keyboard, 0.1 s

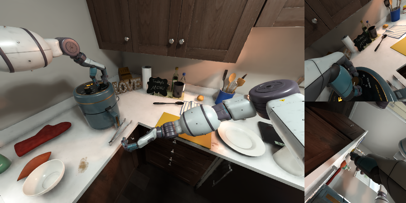R -143 517 385, -89 -1 46, -46 8 -88, 0, tips 83 118 98, 33 101 130, 7 105 137. L -348 303 636, -3 100 -5, -48 -6 -88, 27, tips 23 -30 153, 30 -79 155, 5 -74 154. Base. Head 0 36. Camera 1547, 0 59 81, 100 0 0

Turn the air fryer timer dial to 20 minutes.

L> r1 thumb 0 3 0 index 0 -3 0 middle 0 -1 1
